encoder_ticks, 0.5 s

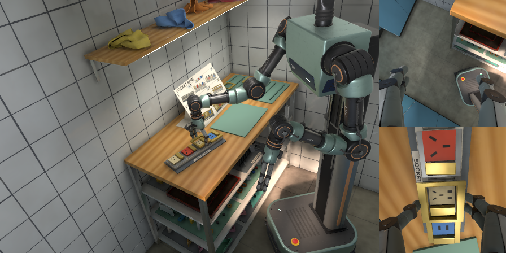R joints 31 -3 62 -3 -93 59, 580 -208 62, 0 0 -100, 53 -85 0, 80, tips 0 -50 145, 12 47 147, -12 47 147. L joints -12 5 135 5 -105 72, 385 248 168, 29 0 -96, -35 -93 -11, 126, tips 0 75 145, 12 -74 147, -12 -74 147. Torso joints 837. Base. Camera 660 1051 1011, -2 -83 -56, -98 13 -15
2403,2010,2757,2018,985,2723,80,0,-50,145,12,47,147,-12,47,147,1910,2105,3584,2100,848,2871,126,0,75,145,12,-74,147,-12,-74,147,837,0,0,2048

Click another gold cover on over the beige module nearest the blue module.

2407,2011,2719,2019,1020,2725,65,0,-20,141,12,23,144,-12,23,144,1909,2106,3584,2100,848,2871,126,0,75,145,12,-74,147,-12,-74,147,837,0,0,2048
